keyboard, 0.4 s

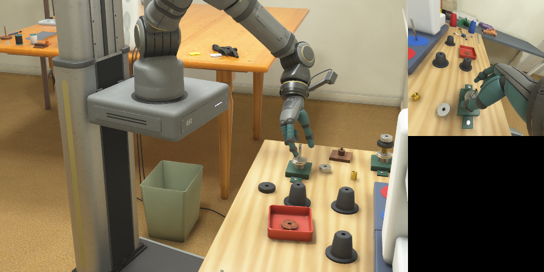R 213 481 1094, 32 91 -28, -66 0 -75, 35, tips 13 5 105, 13 69 105, 5 37 62. Base. Camera 544, 0 38 92, 100 0 0

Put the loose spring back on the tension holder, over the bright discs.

> d30 r20 s3 k4 q5 l6 x12 thumb 0 7 0 index 0 -7 0 middle 0 0 -1
